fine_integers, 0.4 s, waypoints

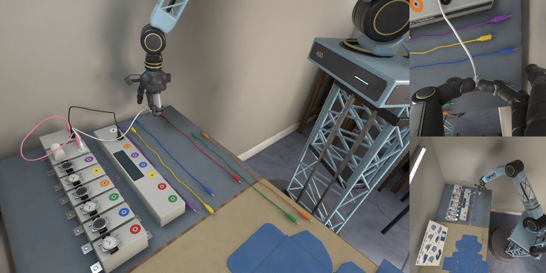R 740 -167 90, 3 2 -100, 25 -97 -1, 3, tips 0 -16 159, 30 100 174, 0 10 160, -30 98 175. Base. Camera 756 662 612, -22 -76 -61, -97 21 9
74003,-16658,9022,-30994,-3857,-538,344,0,-1626,15940,3035,9970,17424,0,1048,16014,-3034,9822,17456,0,0,0

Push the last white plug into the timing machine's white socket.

75667,-16193,10621,-30222,85,-6097,0,0,575,14242,3034,9408,17623,0,-2023,13586,-3034,9468,17639,-16,0,-5
